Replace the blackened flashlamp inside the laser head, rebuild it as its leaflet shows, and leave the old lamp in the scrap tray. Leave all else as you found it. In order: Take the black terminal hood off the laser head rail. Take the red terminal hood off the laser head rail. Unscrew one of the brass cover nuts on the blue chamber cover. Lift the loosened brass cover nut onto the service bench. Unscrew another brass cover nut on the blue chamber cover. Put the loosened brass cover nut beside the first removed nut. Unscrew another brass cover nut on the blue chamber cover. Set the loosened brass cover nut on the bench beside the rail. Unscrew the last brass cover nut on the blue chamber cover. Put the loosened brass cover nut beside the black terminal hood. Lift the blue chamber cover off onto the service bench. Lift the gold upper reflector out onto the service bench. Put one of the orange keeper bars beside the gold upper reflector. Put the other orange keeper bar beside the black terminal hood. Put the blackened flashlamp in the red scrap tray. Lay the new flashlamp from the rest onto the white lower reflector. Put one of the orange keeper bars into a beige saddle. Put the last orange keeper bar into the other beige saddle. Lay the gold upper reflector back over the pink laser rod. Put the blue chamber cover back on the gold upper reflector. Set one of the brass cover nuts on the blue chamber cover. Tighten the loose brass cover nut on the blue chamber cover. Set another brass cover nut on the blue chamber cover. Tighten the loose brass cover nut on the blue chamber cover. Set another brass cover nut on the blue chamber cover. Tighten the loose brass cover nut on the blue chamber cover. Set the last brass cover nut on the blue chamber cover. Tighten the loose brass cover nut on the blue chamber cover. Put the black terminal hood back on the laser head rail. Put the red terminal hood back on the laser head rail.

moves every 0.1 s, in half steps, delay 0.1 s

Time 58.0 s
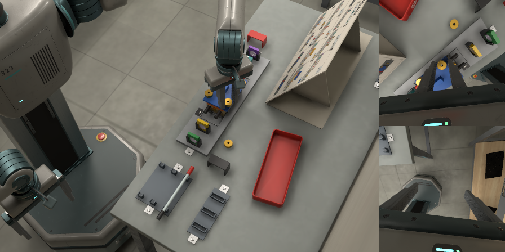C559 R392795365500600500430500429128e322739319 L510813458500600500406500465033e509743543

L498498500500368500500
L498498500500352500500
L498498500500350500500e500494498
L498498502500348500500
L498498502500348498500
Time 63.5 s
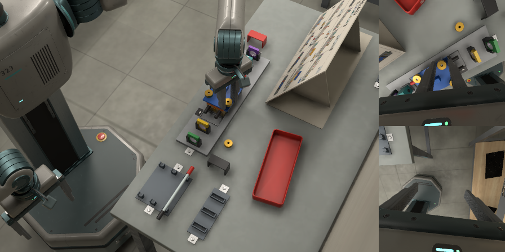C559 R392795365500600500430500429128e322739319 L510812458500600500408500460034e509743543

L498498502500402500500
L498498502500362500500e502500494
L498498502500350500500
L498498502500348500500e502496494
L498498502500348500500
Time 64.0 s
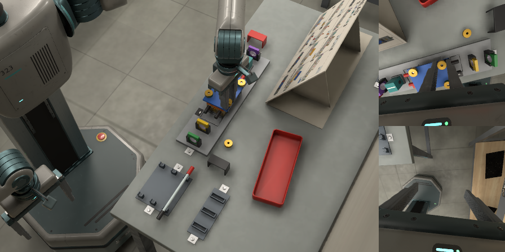C559 R392795365500600500430500429128e322739319 L510812458500600500454500411024e509743543

L498498502500348500500e500494498
L498498502500348500500
L498498502500348500500
L498498502500348500500
L498498502500348500500e502494494
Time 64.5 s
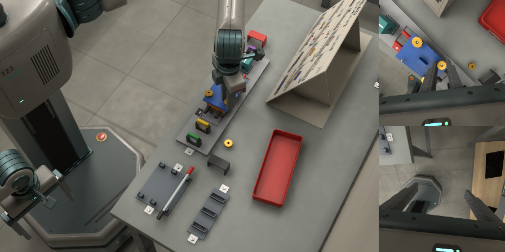C559 R392795365500600500430500429128e322740319 L510812458500600500555500417024e509742543

L498498502500348500500
L498498502500348500500
L498498502500348500500
L498498502500348500500e502498494
L498498502500348500500
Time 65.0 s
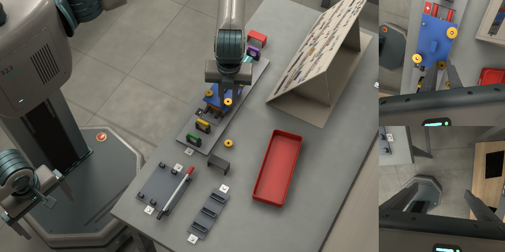C559 R392795365500600500430500429128e322739319 L510812458500600500600500508024e509742543

L498498502500348500500
L498498502500348500500e500492498
L498496502500348500500
L498496502500348500500
L498496502500348500500
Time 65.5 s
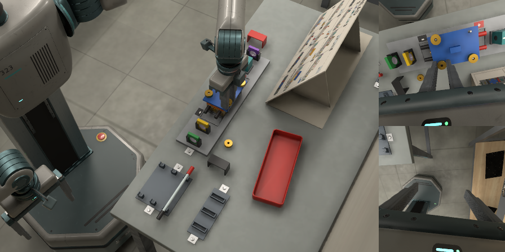C559 R392795365500600500430500429128e322739319 L510812458500600500541500591024e509741543

L498496502500348500500e502498494
L498496502500348500500
L498496502500348500500
L498496502500348500500e500492498
L498496502500348500500
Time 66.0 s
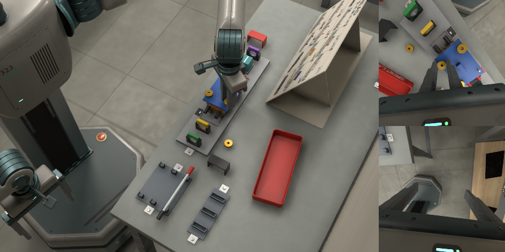C559 R392795365500600500430500429128e322739319 L510812458500600500440500580024e509741543

L498496502500400500500
L498496502500490500500
L498496502500576500510
L498496502500628500509e502500494
L498498500500648500500
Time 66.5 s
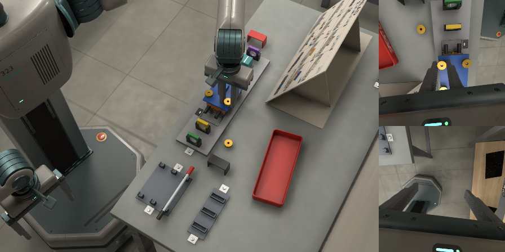C559 R392795365500600500430500429128e322739319 L510812458500600500420500560034e509740544

L498498500500652500500
L498498500500652500500
L498498500500652500500e502500494
L498498500500652500500
L496498500500652500500
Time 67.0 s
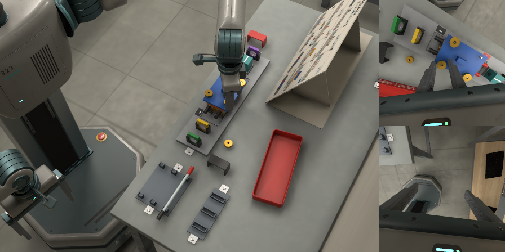C559 R392795365500600500430500429128e322739319 L510812458500600500514500599033e509741543

L498498500500652500500
L498498502500652500500e502500494
L498498502500652500500
L498498500500652498500
L498498500500652498500
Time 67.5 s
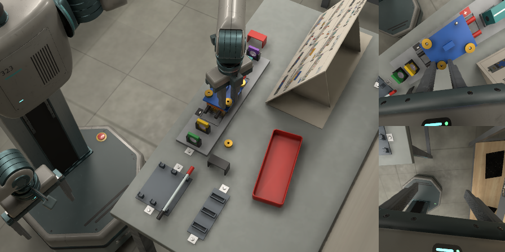C559 R392795365500600500430500429128e322739319 L510812458499600500593501536033e509741543

L498498500500652498500e502502494
L498498500500652500500
L498498500500652500500
L498498500500652500500e502502496
L498498502500652500500
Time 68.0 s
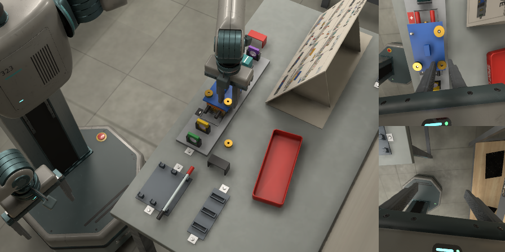C559 R392795365500600500430500429128e322739319 L510812458500600500576500435033e509742543

L498498502500652500500
L498498502500652500500e500498500
L498498500500652500500
L498498500500652500500
L496498500500652500500
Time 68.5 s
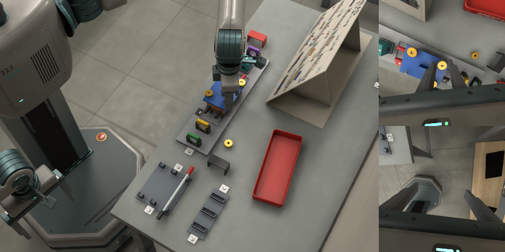C559 R392795365500600500430500429128e322739319 L510812458500600500480500402033e509742543

L498498500498652500500e500502500
L498498500498650500500
L498498502500636500500
L498498500500594500500
L498498500500550500500
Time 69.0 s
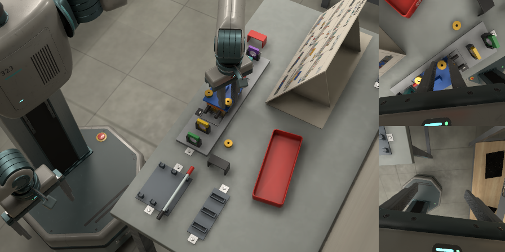C559 R392795365500600500430500429128e322739319 L510812458500600500406500466033e509743543

hold
hold
hold
L498498502500452500480
L498498502500406500500e500494498
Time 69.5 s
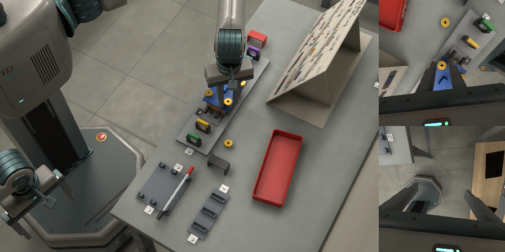C559 R392795365500600500430500429128e322739319 L510812458500600500402500479033e509743543

L498498502500366500500
L498498502500352500500
L498498502500348500500
L498498502500348500500e502496494
L498498502500348500500
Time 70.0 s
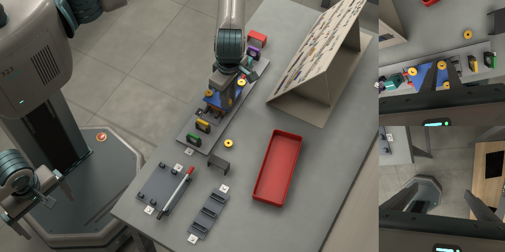C559 R392795365500600500430500429128e322740319 L510812458500600500457500410024e509743544

L498498502500348500500
L498498502500348500500e502494492
L498498502500348500500
L498498502500348500500
L498498502500348500500
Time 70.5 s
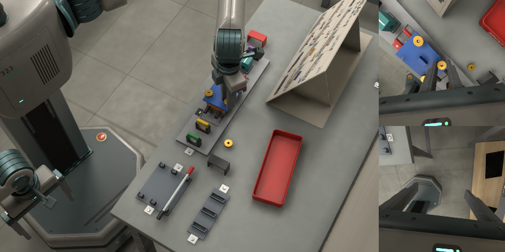C559 R392795365500600500430500429128e322739319 L510812458500600500559500419024e509742543

L498498502500348500500e502496492
L498498502500348500500
L498498502500348500500
L498498502500348500500
L498498502500348500500e502498494
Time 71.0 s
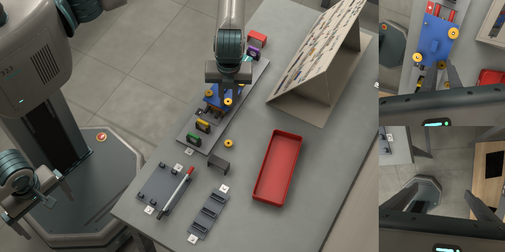C559 R392795365500600500430500429128e322739319 L510812458500600500600500502024e509741543

L498498502500348500500
L498498502500348500500e500490500
L498498502500348500500
L498498502500348500500
L498498502500348500500
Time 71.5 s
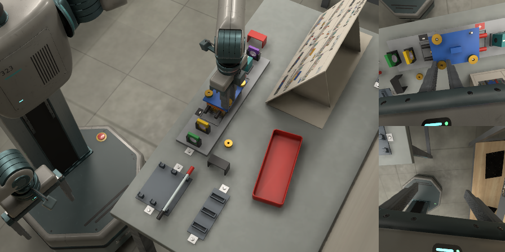C559 R392795365500600500430500429128e322739319 L510812458500600500537500593024e509741543

L498498502498348500500e500498498
L498498502498348500500
L498498502500348500500
L498498502500348500500e502498494
L498500502500350500500
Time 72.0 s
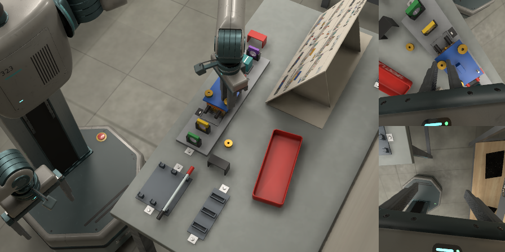C559 R392795365500600500430500429128e322739319 L510812458500600500437500577024e509741543

L498500500500416500500
L498500502500508500510e500496498
L498500502500592500509e500496498
L498498500500634500500
L498496500500648500500
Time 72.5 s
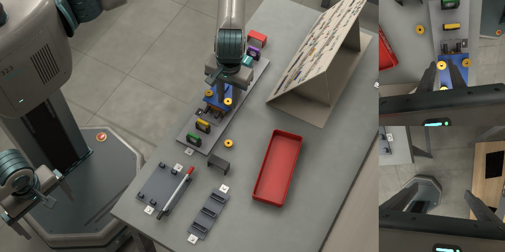C559 R392795365500600500430500429128e322740319 L510812458500600500423500563033e509740544

L498496500500652498500
L498498500500652500500e502500498
L498498500500652500500
L498498500500652500500
L496498500500652500500
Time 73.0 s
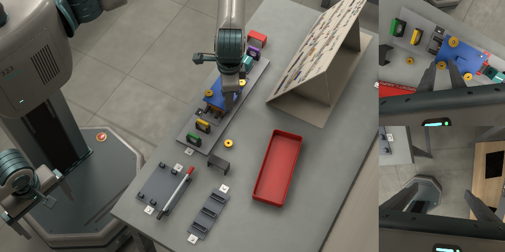C559 R392795365500600500430500429128e322739319 L510812458500600500518500598033e509741543

L498498502500652500500e502500494
L498498502500652500500
L498498500500652500500
L498498500500652500500
L498498500500652500500e502502498
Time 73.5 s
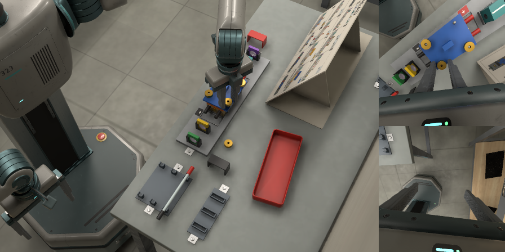C559 R392795365500600500430500429128e322739319 L510812458499600500595501532033e509741543

L498498500500652500500
L498498500500652498500
L498498500500652498500
L498498502500652500500e500498500
L498498502500652500500
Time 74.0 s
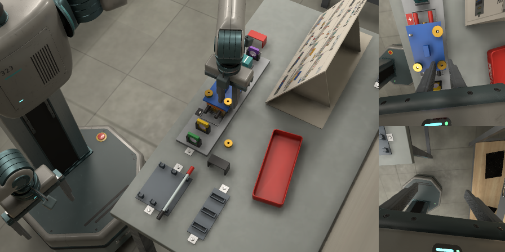C559 R392795365500600500430500429128e322739319 L510812458500600501573500432033e509742543

L498498502500652500500
L498498500500652500500
L498498500500652500500e502502498
L498498500500652500500
L498498500500652500500
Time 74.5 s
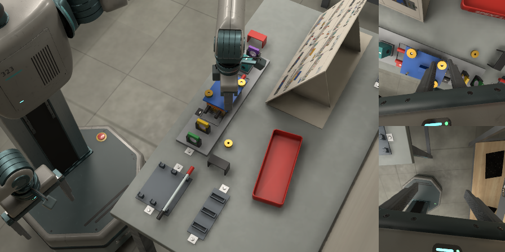C559 R392795365500600500430500429128e322739319 L510812458500600501476501403033e509742543

L496498500500652500500
L498498500500652500500e500500502
L498498502500608500500
L498496502500518500500
L498496500500430500480
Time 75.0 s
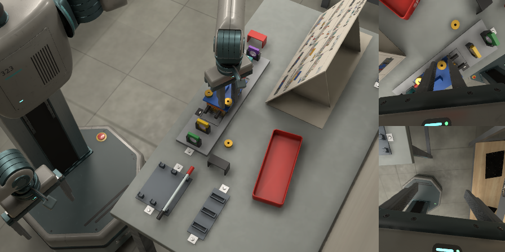C559 R392795365500600500430500429128e322740319 L510812458500600500406500465033e509743543

L498496500500374500500
L498498500500354500500e502496496
L498498500500350500500
L498498500500348500500
L498498502500348500500
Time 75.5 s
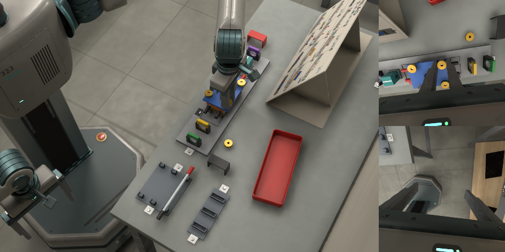C559 R392795365500600500430500429128e322739319 L510812458500600500465500406024e509742543

L498498502500348500500e500494500
L498496502500348498500
L498496502500348500500
L498496502500348500500
L498496502500348500500e502498494
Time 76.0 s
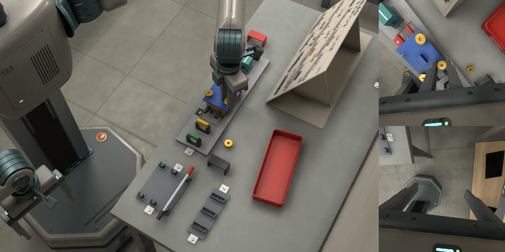C559 R392795365500600500430500429128e322739319 L510812458500600500565500424024e509742543

L498496502500348500500
L498496502500348500500
L498496502500348500500e500494498
L498496502500348500500
L498496502500348500500
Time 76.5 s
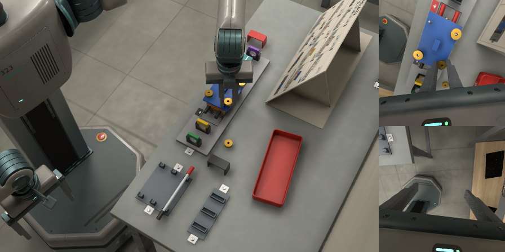C559 R392795365500600500430500429128e322739319 L510812458500600500598500521024e509741544

L496494502500348500500
L496494502500348500500e502496494
L496494502500348500500
L496494502500348502500e500490498
L496494502500348502500
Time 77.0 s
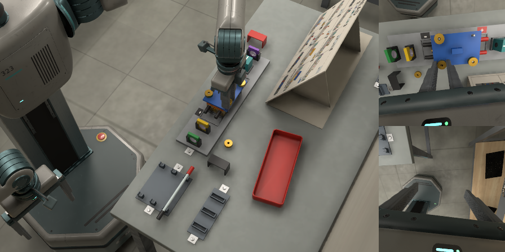C559 R392795365500600500430500429128e322739319 L510812458500600500529500596024e509741544

L496494502500348500500
L496494502500348500500
L496494500500348500500e502494496
L496494500500348500500
L496494500500360500500
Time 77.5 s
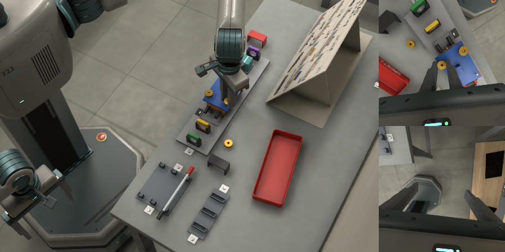C559 R392795365500600500430500429128e322739319 L510811458500600500430500571024e509740543

L498496500500400500500
hold
hold
hold
hold
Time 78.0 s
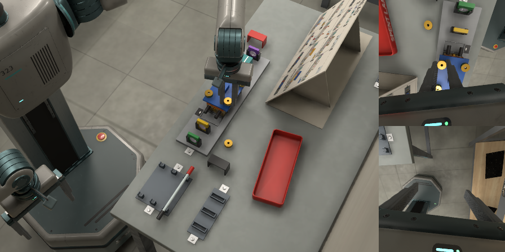C559 R392795365500600500430500429128e322739319 L510811458500600500403500525024e509740543

hold
L498486502
L498474500
L498472498500510500500
L500478492500526500500e503486486
L505488480500562500500e506488474
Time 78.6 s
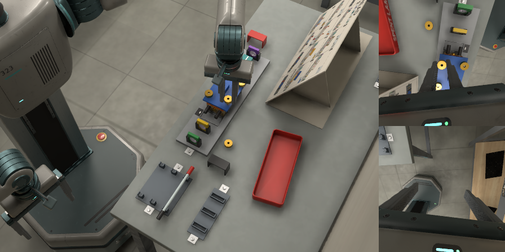C559 R392795365500600500430500429128e322739319 L510808458500600500404500529024e509739543

L510494465500598500500e510490463
L515496445500626500500e515496445
L520496431500638500500e518498427
L525496418500644498500e519500413
L527498412498646498500e516500407
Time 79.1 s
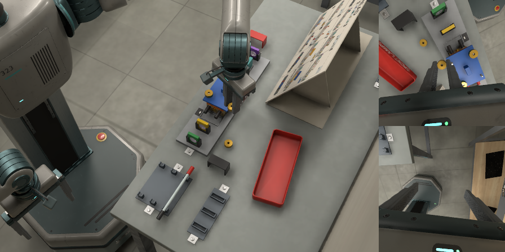C559 R392795365500600500430500429128e322739319 L514807447499600500456499590024e512737532

L527500410498644498500e513498409
L527498410498642500500
L523496418500640498500
L522498427500640498500
L516512441498642498500e502510438
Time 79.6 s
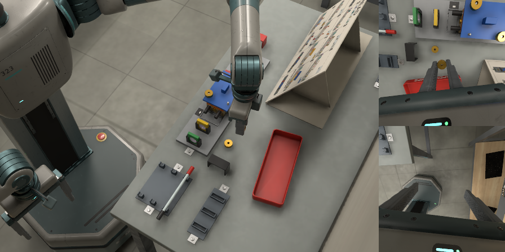C559 R392795365500600500430500429128e322739319 L519807430499600500552500586024e514738515

L513528455498644500500
L508554473498646500500
L503578486500646498500
L500586496500644498500e503546484
L498580500500640498500e502536492
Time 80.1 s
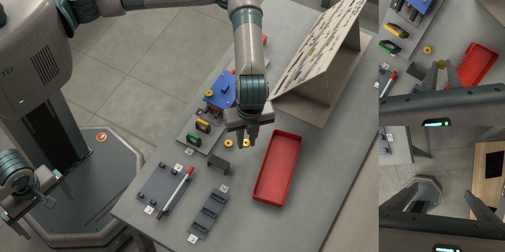C559 R392795365500600500430500429128e322739319 L521818423499600501600501501024e514744508

L498558502500614500500
L498540502498582500500
L498520502498546500500
hold
L498502500
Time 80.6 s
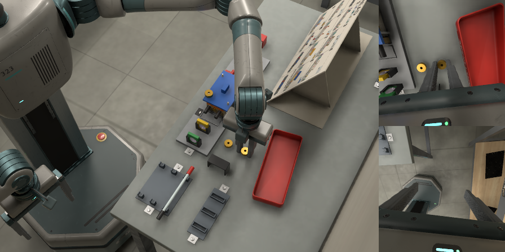C559 R392795365500600500430500429128e322739319 L521827423500600500585500448024e514748508

hold
hold
L498498500
hold
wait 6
L498498502500500500511
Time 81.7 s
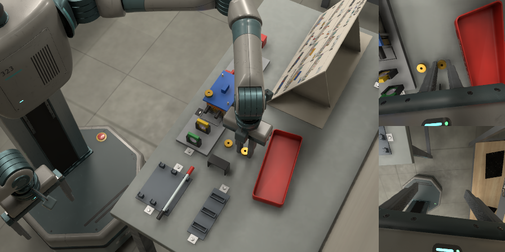C559 R392795365500600500430500429128e322739319 L521827423500600500585500447024e514748508

hold
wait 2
L498496500
L498484500
L498466502500504500500
L499432514500520500500
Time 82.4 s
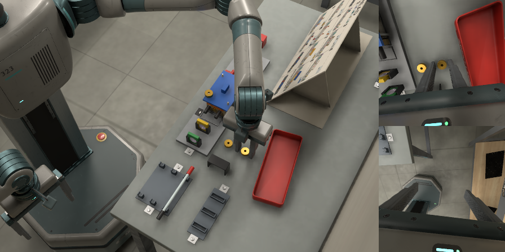C559 R392795365500600500430500429128e322739319 L521826423500600500585500447035e514747508

L498402532500544500500
L498396562500580500500
L500412594500610498503e495468582
L499444618502630500500e490482607
L500470630502638500500e485494619
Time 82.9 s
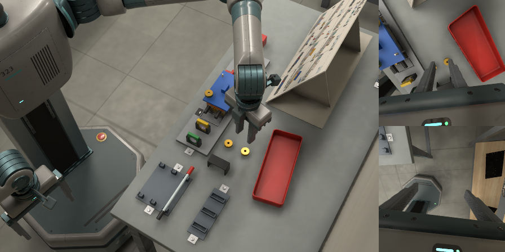C559 R392795365500600500430500429128e322739319 L521809433500600500553500415038e513740521

L500490632502638500500e481510619
L500496630500636500500e475516620
L498498628500634500500e469518620
L497500624502634500500e465514614
L497498614502630500500
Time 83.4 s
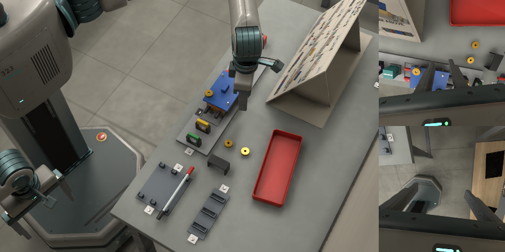C559 R392795365500600500430500429128e322739319 L522807460501600499461500408038e508743547

L498502592502614500500
L498506568502592500500
L498508540502558502500
L497504518
L496500506500510500500
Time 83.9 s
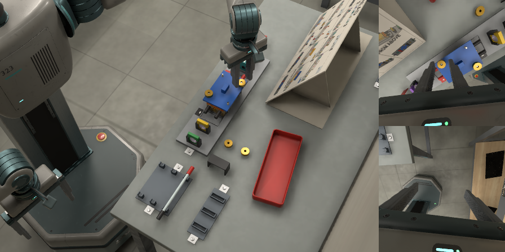C559 R392795365500600500430500429128e322739319 L522808476500600500412500453038e503745559

L496498500500502500500
hold
hold
L498510500500502500500
L496520502500506500500
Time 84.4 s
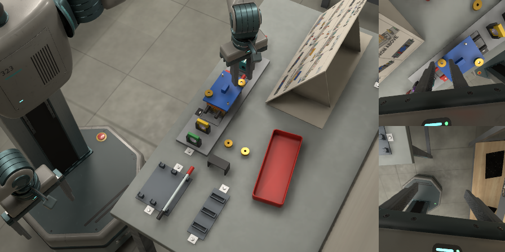C559 R392795365500600500430500429128e322739319 L522808476500600500411500455038e503745559

L496526502500508500500
L496524502500508500500
L498516500500506500500
L498508500500504500475
hold
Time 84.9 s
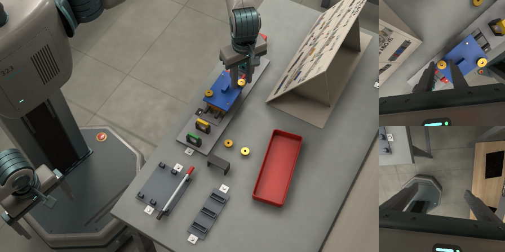C559 R392795365500600500430500429128e322739319 L521813476500600500409500460038e503747559

hold
hold
L498498500500492498500
L498498500500452498500
L498496500500406500500
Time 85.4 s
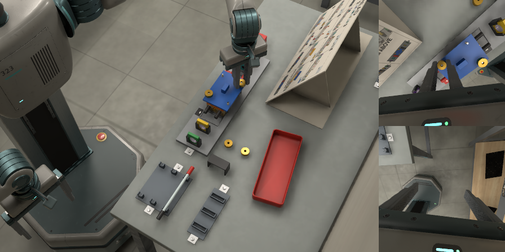C559 R392795365500600500430500429128e322739319 L521813476500600500411500455024e503747559

L498496500500370500500e502492494
L498496500500354500500
L498496500500350500500
L498496500500348500500
L498496500500348500500
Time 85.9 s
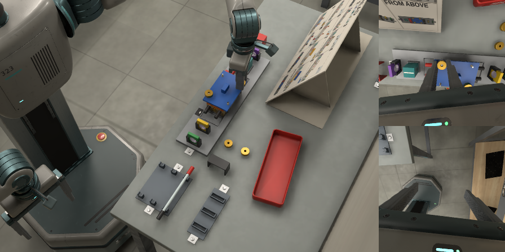C559 R392795365500600500430500429128e322740319 L521813476500600500487500401024e503746559

L498496500500348500500
L498496500500348500500e502496496
L498496500500348500500
L498496500500348500500
L498496502500348500500
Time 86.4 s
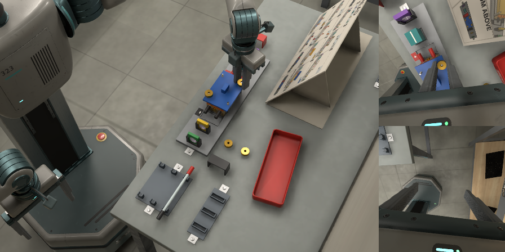C559 R392795365500600500430500429128e322739319 L521813476500600500581500441024e503746559

L498496502500348500500e502494494
L498496502500348500500
L498496502500348500500
L498496500500348500500
L496496500500348500500
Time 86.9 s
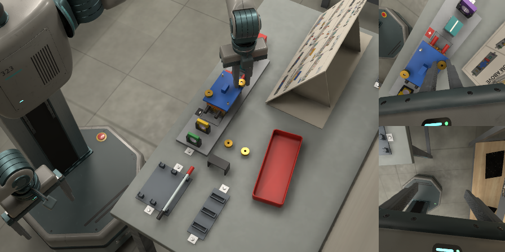C559 R392795365500600500430500429128e322739319 L521813476500600500591500542024e503746559

L496496500500348500500
L496496500500348500500e502498496
L496496500500348500500
L496496500500348500500
L496496500500348500500e502498496
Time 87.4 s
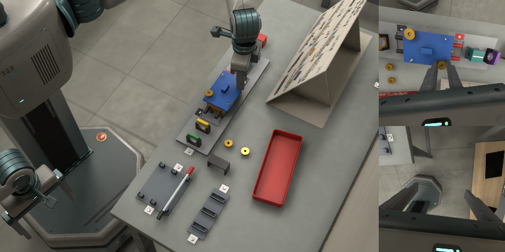C559 R392795365500600500430500429128e322739319 L522813476500600500507500600024e503746559

L496496500500348500500
L496496500500348500500
L496496500500354500500e502496496
L496496500500424500500
L496496500500518500510
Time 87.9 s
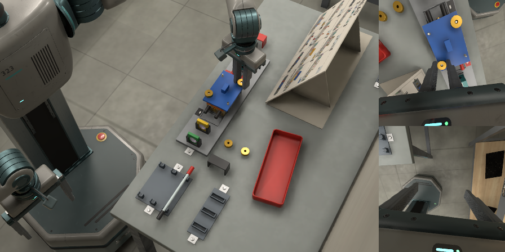C559 R392795365500600500430500429128e322739319 L521813476500600500423500564024e503746559

L496496500500598500500
L498498500500636500500
L500498500500648500500e502498496
L498498502500650500500
L498498500500652500500
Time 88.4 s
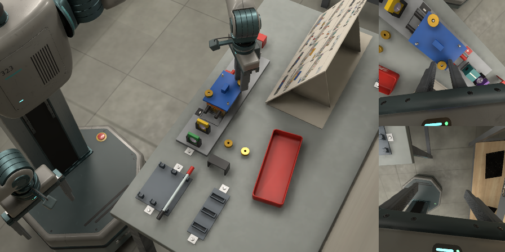C559 R392795365500600500430500429128e322739319 L521813476500600500491500600034e503746559

L498496500500652500500
L498498500500652500500e502496496
L498498500500652500500
L498498500500652500500
L498498500500652498500
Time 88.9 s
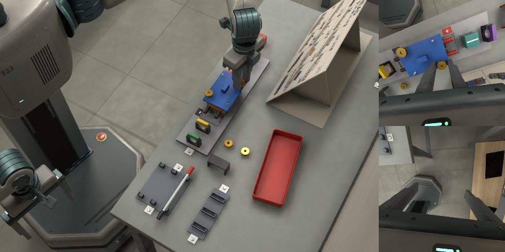C559 R392795365500600500430500429128e322740319 L521812476499600500583501556034e503746559

L498498502500652498500
L498498502500652498500
L498498502500652500500e502500496
L496498500500652500500
L498496500500652500500
